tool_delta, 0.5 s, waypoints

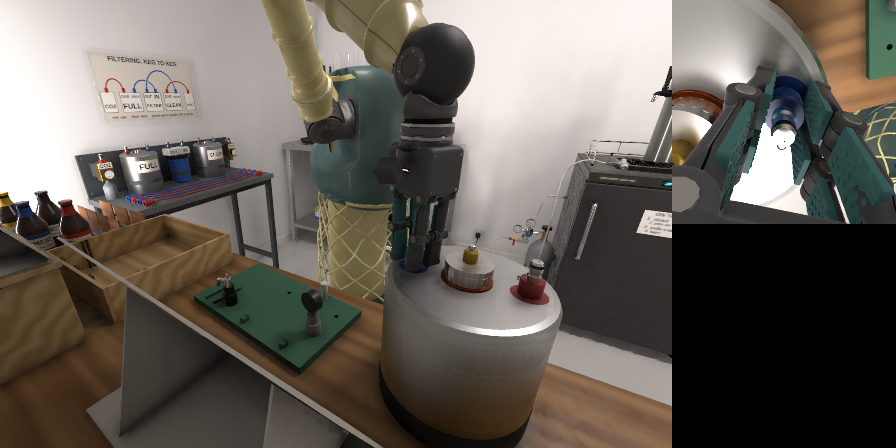R 110 199 386, 0 100 -1, -42 0 91, 23. Camera 1219, 0 38 93, 100 1 0

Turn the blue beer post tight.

R501500500500500499530
